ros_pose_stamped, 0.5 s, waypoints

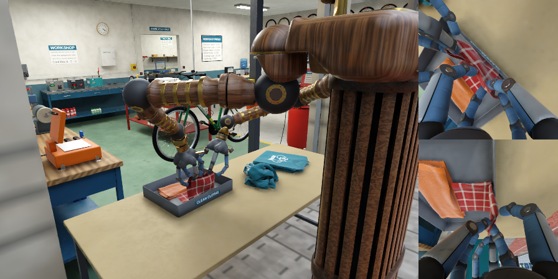R 689 -25 173, 0 47 -88, -67 65 35, 0, tips 0 -6 181, 47 0 178, 0 13 181, -47 0 179. L 680 102 170, 0 -29 -96, -100 -1 0, 0, tips 0 3 175, 48 0 179, 0 -16 176, -47 0 179. Base. Camera -391 916 789, 72 -63 -29, -66 -75 -3
right_pose: {position: {x: 0.6890, y: -0.0255, z: 0.1731}, orientation: {x: -0.351, y: 0.904, z: 0.226, w: 0.088}}
right_gripper: {position: 0.0000}
right_thumb: {thumb_x: 0.0000, thumb_y: -0.0064, thumb_z: 0.1808}
right_index: {index_x: 0.0473, index_y: 0.0000, index_z: 0.1785}
right_middle: {middle_x: 0.0000, middle_y: 0.0127, middle_z: 0.1808}
right_ring: {ring_x: -0.0474, ring_y: 0.0000, ring_z: 0.1789}
left_pose: {position: {x: 0.6796, y: 0.1022, z: 0.1700}, orientation: {x: 0.702, y: -0.697, z: 0.104, w: 0.106}}
left_gripper: {position: 0.0000}
left_thumb: {thumb_x: 0.0000, thumb_y: 0.0028, thumb_z: 0.1747}
left_index: {index_x: 0.0477, index_y: -0.0004, index_z: 0.1789}
left_middle: {middle_x: 0.0002, middle_y: -0.0164, middle_z: 0.1760}
left_ring: {ring_x: -0.0474, ring_y: 0.0000, ring_z: 0.1787}
base: {forward: 0.0000, left: 0.0000, turn_left: 0.000}

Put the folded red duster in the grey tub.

right_pose: {position: {x: 0.7680, y: -0.0236, z: 0.0823}, orientation: {x: -0.225, y: 0.940, z: 0.249, w: 0.063}}
right_gripper: {position: 0.0004}
right_thumb: {thumb_x: 0.0000, thumb_y: 0.0277, thumb_z: 0.1556}
right_index: {index_x: 0.0474, index_y: 0.0000, index_z: 0.1784}
right_middle: {middle_x: 0.0001, middle_y: -0.0336, middle_z: 0.1431}
right_ring: {ring_x: -0.0472, ring_y: 0.0000, ring_z: 0.1788}
left_pose: {position: {x: 0.7652, y: 0.1083, z: 0.0790}, orientation: {x: 0.705, y: -0.700, z: 0.081, w: 0.087}}
left_thumb: {thumb_x: 0.0000, thumb_y: -0.0082, thumb_z: 0.1665}
left_index: {index_x: 0.0474, index_y: 0.0001, index_z: 0.1789}
left_middle: {middle_x: -0.0001, middle_y: -0.0024, middle_z: 0.1686}
base: {forward: 0.0001, left: 0.0000, turn_left: 0.000}
